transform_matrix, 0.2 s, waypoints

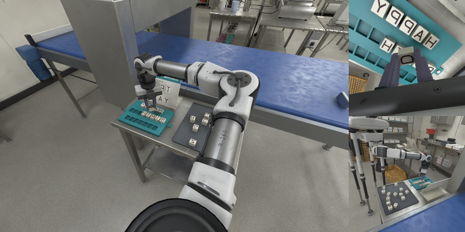R 786 134 73, 1 1 -100, 39 -92 -1, 25. Base. Head 2 46. Camera 251 3 559, 70 2 -72, 3 -100 0
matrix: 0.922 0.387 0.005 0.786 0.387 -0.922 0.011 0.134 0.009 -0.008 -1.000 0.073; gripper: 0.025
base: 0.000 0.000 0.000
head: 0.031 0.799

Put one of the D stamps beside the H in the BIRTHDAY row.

matrix: 0.496 0.868 0.007 0.793 0.868 -0.496 0.013 0.191 0.015 0.000 -1.000 0.069; gripper: 0.000
